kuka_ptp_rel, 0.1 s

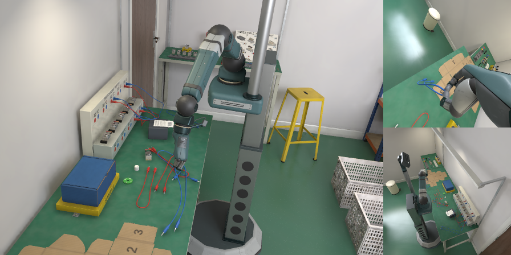R joints -80 53 75 32 -28, 176 632 1069, 24 -27 -93, -22 92 -32, 0, tips 17 39 107, 19 52 109, 7 45 63. Torso joints 830. Base. Camera -49 1718 1824, 15 -87 -47, -97 -21 8

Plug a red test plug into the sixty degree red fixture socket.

PTP_REL {A1 0.21, A2 -0.51, A3 3.59, A4 -3.17, A5 0.03}
